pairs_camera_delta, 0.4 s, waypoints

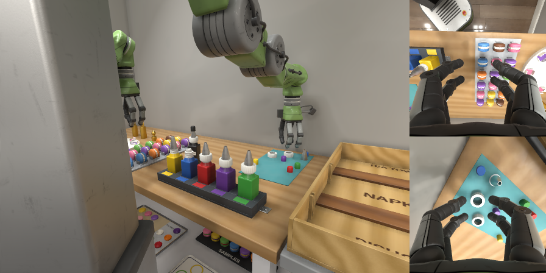R 340 24 842, 4 97 25, -2 25 -97, 39, tips 19 -28 146, 18 28 147, -18 28 147, -18 -28 146. L -266 -54 752, 4 97 25, -77 -13 63, 52, tips 19 34 146, 18 -34 146, -18 -34 146, -18 34 146. Base. Camera 1170, -4 -97 -25

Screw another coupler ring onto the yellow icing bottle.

R: position x=+0 y=+17 z=+6 rotation rx=+0.4 ry=-0.5 rz=-0.1 grip=-9 thumb thumb_x=+0 thumb_y=+5 thumb_z=+0 index index_x=+0 index_y=-7 index_z=+0 middle middle_x=+0 middle_y=-7 middle_z=+0 ring ring_x=+0 ring_y=+5 ring_z=+0 | L: position x=+0 y=+0 z=+0 rotation rx=+0.0 ry=+0.0 rz=-0.1 grip=+1 thumb thumb_x=+0 thumb_y=+1 thumb_z=+0 index index_x=+0 index_y=+0 index_z=+0 middle middle_x=+0 middle_y=+0 middle_z=+0 ring ring_x=+0 ring_y=+1 ring_z=+0 | base forward=+0 left=+0 turn_left=+0.0
